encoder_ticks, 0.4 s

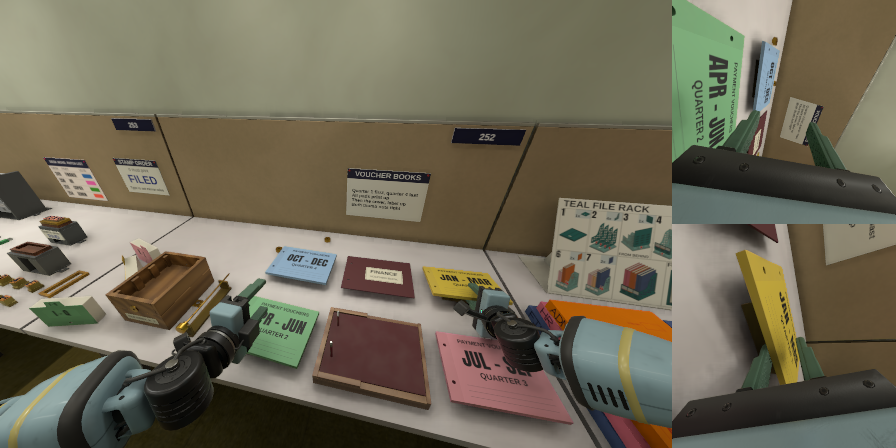R joints 110 40 -121 86 -9 -42 29, 715 -267 838, 93 5 -37, 37 1 93, 34. L joints 50 61 -53 137 -23 -64 -8, 508 260 929, 98 -2 -21, 21 0 98, 65. Torso joints 407. Base. Head 12 31. Camera 201 19 1336, 84 18 -52, 21 -98 0
3302,2498,674,3022,1945,1573,2379,34,2615,2747,1439,3601,1790,1318,1956,65,407,0,0,2048,2185,2401

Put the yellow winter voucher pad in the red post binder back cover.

3314,2507,673,3041,1957,1567,2367,0,2439,2792,1401,3609,1552,1349,2095,50,407,0,0,2048,2186,2400
